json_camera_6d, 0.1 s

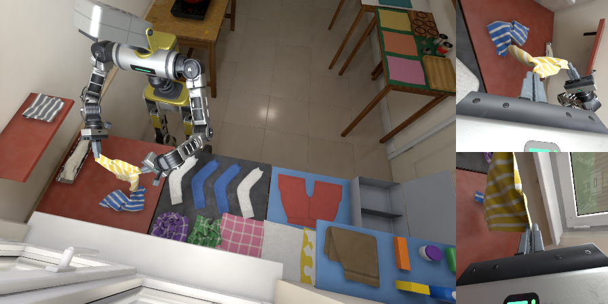R -594 16 1009, 7 99 8, -12 9 -99, 2. L -372 79 980, -77 25 59, -58 -65 -49, 2. Base. Camera 1980, 2 -44 -90
{"right": {"position": [-0.594, 0.016, 1.009], "rotation": [0.990, -0.060, -0.130, -0.125, 0.088, -0.988], "gripper": 0.002}, "left": {"position": [-0.372, 0.079, 0.980], "rotation": [-0.257, 0.720, -0.645, -0.584, -0.647, -0.490], "gripper": 0.002}, "base": [0.000, 0.000, 0.000]}

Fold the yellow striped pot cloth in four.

{"right": {"position": [-0.594, 0.016, 1.009], "rotation": [0.990, -0.060, -0.129, -0.124, 0.088, -0.988], "gripper": 0.000}, "left": {"position": [-0.368, 0.080, 0.980], "rotation": [-0.257, 0.720, -0.644, -0.584, -0.647, -0.491], "gripper": 0.000}, "base": [0.000, 0.000, 0.000]}
